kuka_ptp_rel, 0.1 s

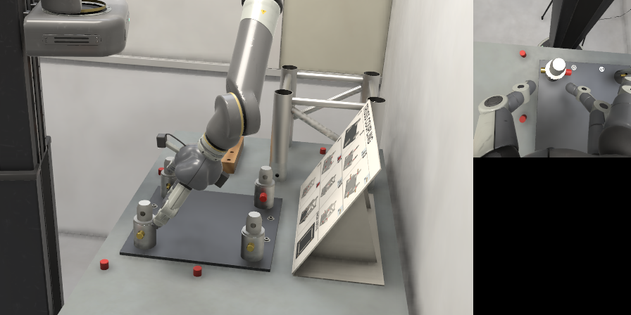R joints -6 84 -49 113 -98 -69 37, 248 -227 111, -50 20 -84, 27 96 7, 57, tips 0 -44 176, 30 125 157, 0 37 178, -30 125 157. Torso joints 983. Base. Camera 238 -1446 775, 12 91 -41, 99 -11 4

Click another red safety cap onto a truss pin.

PTP_REL {A1 1.84, A2 -1.76, A3 -0.49, A4 1.98, A5 2.33, A6 1.25, A7 -5.96}
GRIP(36.6)
SET_thumb({thumb_x 0.0, thumb_y 3.6, thumb_z 0.0})
SET_middle({middle_x 0.0, middle_y -2.6, middle_z 0.0})
